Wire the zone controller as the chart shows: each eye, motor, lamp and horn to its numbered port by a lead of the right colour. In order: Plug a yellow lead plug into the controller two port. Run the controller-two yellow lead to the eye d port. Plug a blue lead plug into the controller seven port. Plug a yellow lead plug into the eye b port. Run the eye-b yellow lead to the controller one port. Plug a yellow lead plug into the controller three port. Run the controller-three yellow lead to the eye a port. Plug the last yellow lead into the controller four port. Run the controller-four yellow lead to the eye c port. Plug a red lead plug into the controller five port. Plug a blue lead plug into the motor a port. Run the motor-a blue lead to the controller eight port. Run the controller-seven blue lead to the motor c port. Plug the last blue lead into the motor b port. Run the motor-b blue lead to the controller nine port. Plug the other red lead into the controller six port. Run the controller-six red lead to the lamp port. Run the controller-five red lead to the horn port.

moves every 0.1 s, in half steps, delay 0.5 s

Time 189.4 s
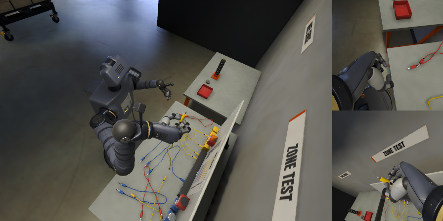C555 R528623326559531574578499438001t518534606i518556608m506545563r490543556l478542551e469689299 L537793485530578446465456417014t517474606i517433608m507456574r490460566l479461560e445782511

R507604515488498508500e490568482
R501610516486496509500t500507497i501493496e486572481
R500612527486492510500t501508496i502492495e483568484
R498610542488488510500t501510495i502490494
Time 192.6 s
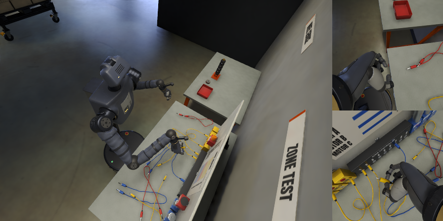C555 R560786360554575539495549413001t518534607i524556608m506545563r490543556l478542551e471766325 L537793485530578446465456417014t517474606i517433608m507456574r490460566l479461560e445783511

R535550477506520500500
R540538473504510499500
R535526477
R526516484
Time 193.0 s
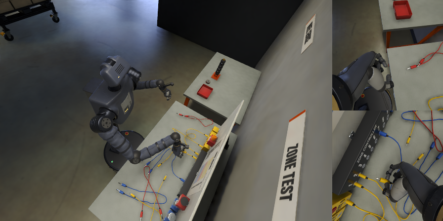C555 R565802358564572525460560431001t518534607i523556608m506545563r490543556l478542551e473771335 L537793485530578446465456417014t517474606i517433608m507456574r490460566l479461560e445782511

R518506490
R509502495t503511494i498489493
Rt503507496i497493495
Rt502506497i496494496
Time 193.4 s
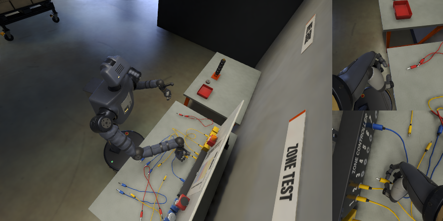C555 R573813353568571518449564443001t518534607i523556608m506545563r490543556l478542551e476770341 L537793485530578446465456417014t517474606i517433608m507456574r490460566l479461560e445782511

hold
Ri500494497
Ri501495497
hold
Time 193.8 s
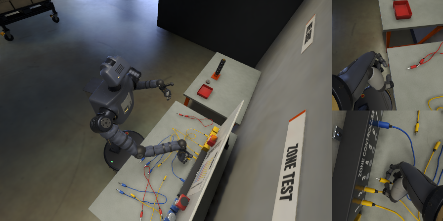C555 R577816350568571518449564443001t518534607i523556608m506545563r490543556l478542551e479768342 L537793485530578446465456417014t517474606i517433608m507456574r490460566l479461560e445782511

hold
hold
R503498495500494500500
R506496492501486502500
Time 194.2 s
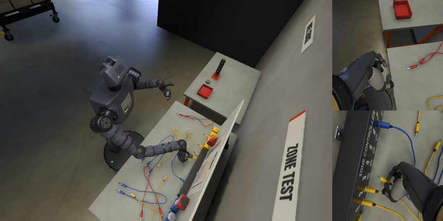C555 R577816350568571518449564443001t519534607i518556608m506545563r490543556l478542551e479768342 L537793485530578446465456417014t517474606i517433608m507456574r490460566l479461560e445782511

R509496487503478501500
R510496484504470501500
R511496482503468503500e504484474
R512496484503470503500e509480476
R513496488503478501500
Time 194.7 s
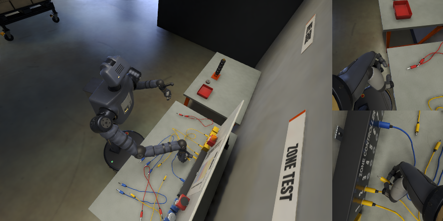C555 R577816350568571519450564442001t519534607i518556608m506545563r490543556l478542551e479768342 L537793485530578446465456417014t517474606i517433608m507456574r490460566l479461560e445782511

R512498490500488500500
R510498493500496500500
R507500496
hold
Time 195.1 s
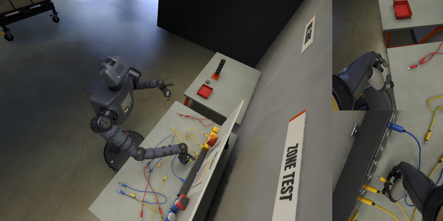C555 R579815347562571533461564434001t519534607i518556608m506545563r490543556l478542551e480765338 L537793485530578446465456417014t517474606i517433608m507456574r490460566l479461560e445783511

hold
R501500497i501494496
Rt501507497i502493496
Rt501510495i502490494
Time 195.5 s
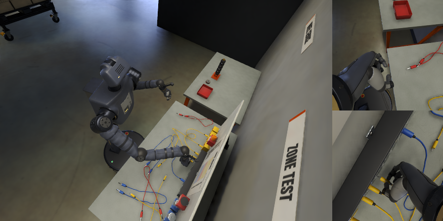C555 R581814345557571540468565431001t519534607i518557608m506545563r490543556l478542551e482762336 L537793485530578446465456417014t517474606i517433608m507456574r490460566l479461560e445783512

R502498499499504496500t501515491i503486491
R502498499496510493500t502518490i504483489
R502498499492514488500t502519489i504483488
R504498499491516486500
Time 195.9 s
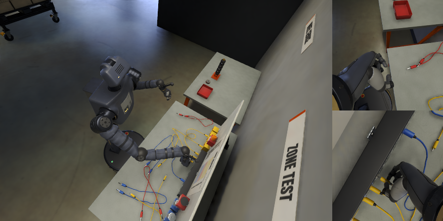C555 R581814345557571540468565431001t519534607i518557608m506545563r490543556l478542551e482762337 L537793485530578446465456417014t517474606i517433608m507456574r490460566l479461560e445783512

R509496495495512489500i504482488
R514496491
R520494490
R520494492
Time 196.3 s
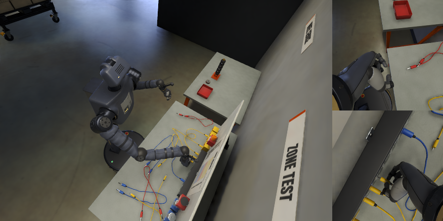C555 R582814345560570537467565431001t519534607i518557608m506545563r490543556l478542551e481763337 L537793485530578446465456417014t517474606i517433608m507456574r490460566l479461560e445783512

R520494492
R520494492
R519494492
hold
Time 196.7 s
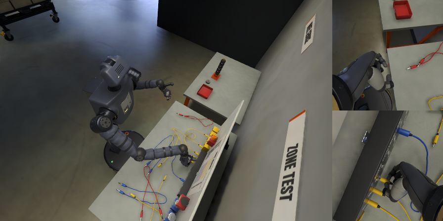C555 R583814344568567529466564432001t518535607i518557609m506545563r490543556l478542551e480765337 L537793485530578446464456417014t517474606i517433608m507456574r490460566l479461560e445783512

hold
R501496497
R494496502
R492498502i504481486
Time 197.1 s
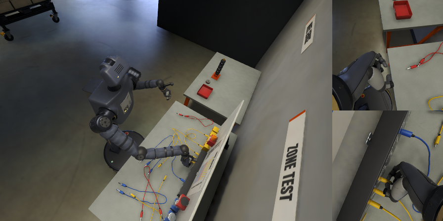C555 R585814343568568529465564432001t516535606i518557609m506545563r490543556l478542551e482763338 L537793485530578446464456417014t517474606i517433608m507456574r490460566l479461560e445783512

hold
hold
hold
Rt503514492i503485490 L499500490502504499500t500499500i500501500
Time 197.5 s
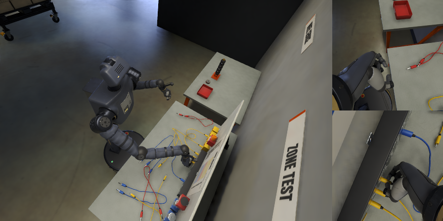C555 R585814343568567529465564432001t516535607i518557609m506545563r490543556l478542551e482763338 L537793485530578446464456417014t517474606i517433608m507456574r490460566l479461560e445783512

Rt501505498i501494497 L499500475502510499500
R498498501t500499500i500501500 L498500454506520498500
Rt500498500i500502500 L501500435508530498500
Rt500496500i500504499 L501500416509536495500
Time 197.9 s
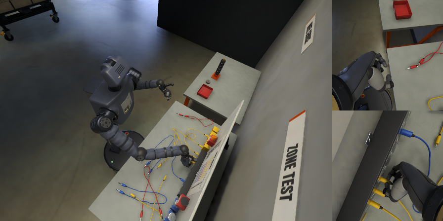C555 R584814343568567529466564432001t518535607i519557609m506545563r490543556l478542551e481764338 L537793485530578446465456417014t517474606i517433608m507456574r490460566l479461560e446783511

R499500498t500495500i500504499 L504502405509540495500e542502502
R494494495t499492501i499509499m500499505r500498504l501498502 L505504400509544495500
R486486494t500495500m500500506r500499504l501497503 L503504401509544495500
R472476490500498500500i499504499m500500506r500498507l500498505 L501502401508544493500
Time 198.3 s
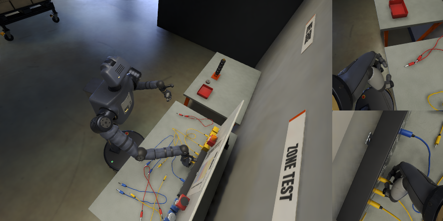C555 R584814343568567529466564432001t518535607i519557610m506545563r490543556l478542551e481764338 L537793480526580445458458419013t517473606i517433608m507456574r490460566l479461560e447783512

R459468483500496500500t500500499m500500506 L502500399508544491500
R447462479500486500500m500499505r500500504l500500502 L502502399508544491500
R435462474500476500500r500500502l501500502e441512432 L502502399505542490500
R424464469502462499500m500500502r500500502e427506420 L502502399505542490500
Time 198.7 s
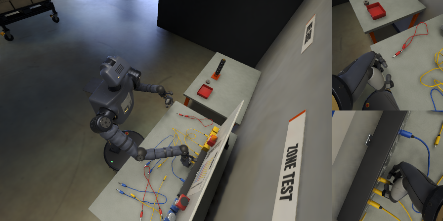C555 R584813343568567529466564432009t517529607i518563609m507545564r490542557l478541552e480764337 L537794460513583445435465432013t517473606i517434608m507456574r490460566l479461560e456783511

R415466468502452499500l501500502e418498417 L502502399505544490500
R410468465502444499500r500500501l500500502 L502502399503544489500
R409472463503440501500r500500501 L503502401503544489500
R407478464503438501500 L503502403501542489500
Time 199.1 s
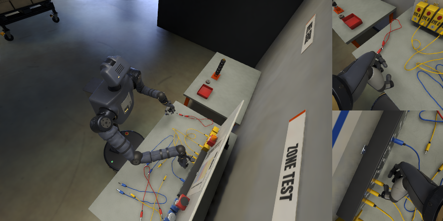C555 R576807340567567532469564430014t517527607i517567608m507544572r490540563l478539556e473767330 L537795439500586449415473455013t517473606i517434608m507456574r490460566l479461560e468785505

R407486464502438499500 L503502403501542489500e547494456
R405492462502438499500 L502502403499542490500
R405496462503438501500 L502502405499542490500
R405500462503436501500 L503502407499540490500
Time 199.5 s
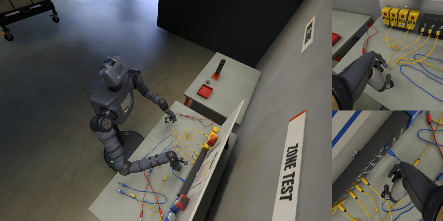C555 R558800334554567552493565424013t517527606i517567608m507544574r490541565l479539559e456767313 L537795417491588454403482483013t517473606i517434608m507456574r490460566l479461560e479787496

R407500462503436501500 L503502409497538490500
R408498461503438501500 L502502420497536490500
R407498464503440501500 L502502432496530493500
R408494466501440502500 L502500451496520495500
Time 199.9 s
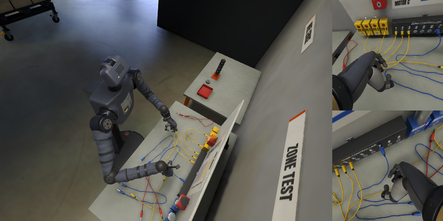C555 R537796327526566570526565429013t517527606i517567608m507544574r490541566l478539559e438761299 L537796397485590460402490514013t517473606i517434608m507456574r490460566l479461560e489786486

R410492467501442502500 L501500468497512497500
R413490468501442502500 L500500485497506499500
R417490469501444502500
R425490473501450502500
